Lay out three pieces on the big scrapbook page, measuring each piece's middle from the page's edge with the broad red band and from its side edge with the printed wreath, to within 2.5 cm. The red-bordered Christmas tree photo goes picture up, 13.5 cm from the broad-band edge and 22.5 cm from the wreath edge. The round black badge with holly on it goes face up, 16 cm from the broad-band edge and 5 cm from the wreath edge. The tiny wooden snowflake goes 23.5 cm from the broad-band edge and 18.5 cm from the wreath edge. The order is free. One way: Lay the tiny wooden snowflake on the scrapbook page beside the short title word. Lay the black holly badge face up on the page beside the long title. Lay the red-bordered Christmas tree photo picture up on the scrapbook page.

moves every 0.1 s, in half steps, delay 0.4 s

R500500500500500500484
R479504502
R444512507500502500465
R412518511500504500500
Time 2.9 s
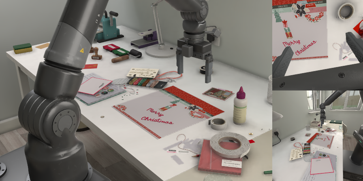C525 R543636564500600500568500426110e481523505

R399522512500506500460
R393522512500506500460
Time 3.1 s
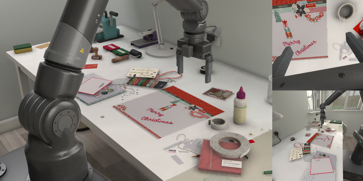C525 R543636564500600500568500426110e481523505

R391522513500506500460
R391522513500506500460
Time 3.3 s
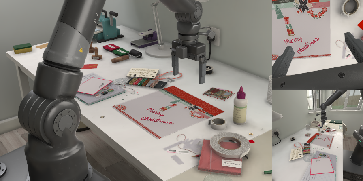C525 R537638564500600500567500426101e479522504

R392522514500506500460
R392522514500506500500
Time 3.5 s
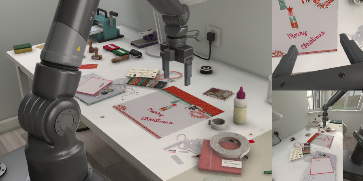C525 R526640566500600500565500424083e475520504

R392522514499506502500
R392524514499506502500
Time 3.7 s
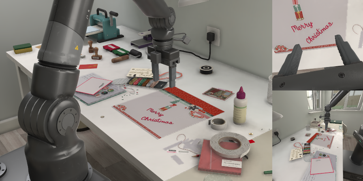C525 R515642567500600500564500423065e470519504

R393522512500506500500
R391522511500506500500
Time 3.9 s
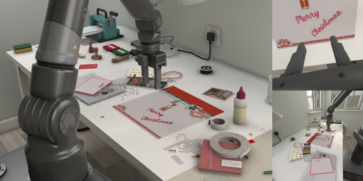C525 R505644568501600500562500422047e466518504

R392524514500506500500
R399538514499506502500
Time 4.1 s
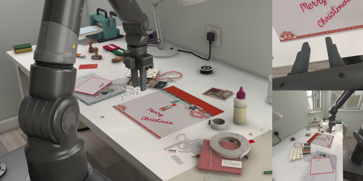C525 R494647570500600500560500420030e463517505

R409552512500506500500
R432564506
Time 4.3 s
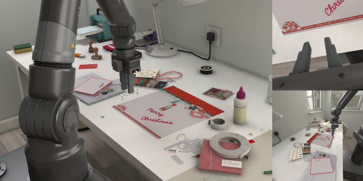C525 R483649571501600500559500419030e459517506

R462570504500502500500
R487554503
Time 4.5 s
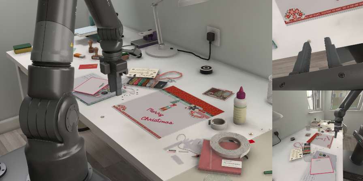C525 R475651572500600500557500418030e455517507

R496528501
R498504499502502501500
